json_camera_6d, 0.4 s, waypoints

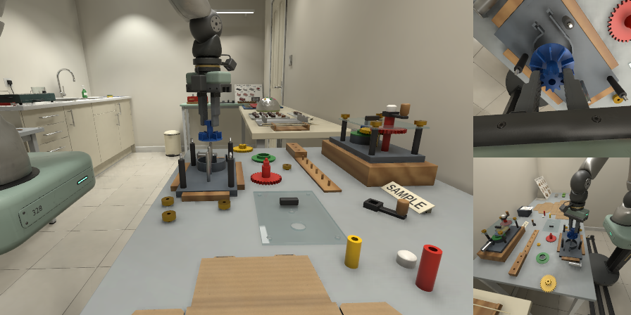R -70 -95 641, 1 96 28, 82 15 -54, 26. Base. Camera 1029, -1 -96 -28
{"arm": {"position": [-0.070, -0.095, 0.641], "rotation": [0.565, -0.233, 0.791, 0.825, 0.153, -0.544], "gripper": 0.026}, "base": [0.000, 0.000, 0.000]}

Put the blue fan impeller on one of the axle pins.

{"arm": {"position": [-0.070, -0.082, 0.644], "rotation": [0.566, -0.234, 0.791, 0.824, 0.153, -0.545], "gripper": 0.016}, "base": [0.000, 0.000, 0.000]}
